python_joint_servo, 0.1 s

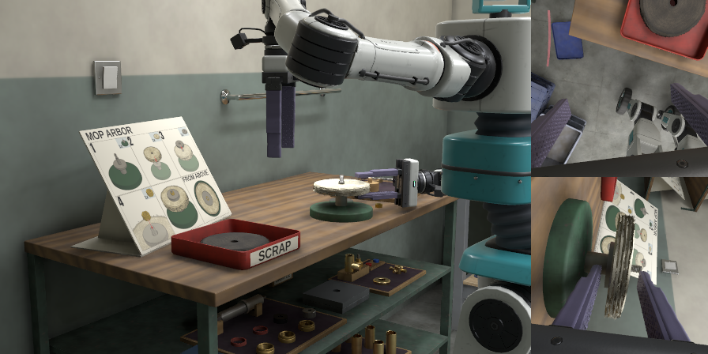R joints 3 34 -11 83 131 -55 -11, 509 -175 898, 51 86 0, -1 0 100, 47. L joints 127 84 -105 124 -74 106 -108, 319 371 1074, 0 0 -100, 50 -86 0, 128. Torso joints 393. Base. Camera -477 1291 1227, 66 -73 -17, -74 -67 -1
right.servo_j([0.060, 0.600, -0.199, 1.446, 2.295, -0.956, -0.198])
right.gripper.move(0.047)
left.servo_j([2.221, 1.473, -1.825, 2.171, -1.294, 1.855, -1.884])
left.gripper.move(0.128)
torso.move(0.393)
base.move(0.000, 0.000, 0.000)

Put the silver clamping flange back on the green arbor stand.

right.servo_j([0.045, 0.610, -0.185, 1.449, 2.303, -0.968, -0.202])
